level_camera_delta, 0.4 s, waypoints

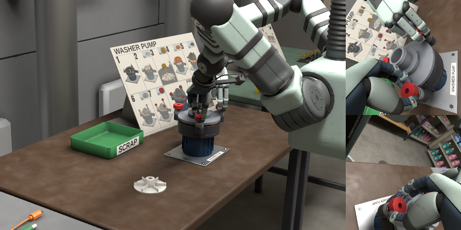R 160 504 1621, 1 100 0, 1 0 -100, 22, tips 13 22 104, 20 56 105, 5 57 105, -8 34 49. L 94 503 1514, 2 100 0, 29 -1 -96, 21, tips 13 -23 104, 20 -56 106, 5 -58 106, -8 -34 48. Base. Camera 643, 1 32 95, 100 -3 0

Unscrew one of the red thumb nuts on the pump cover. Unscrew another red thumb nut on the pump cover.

R499499500500406500485t499513496i499492498m500492497r500501499 L499500501498406500485t501488497i499507498m500508497r500499499 B500500500
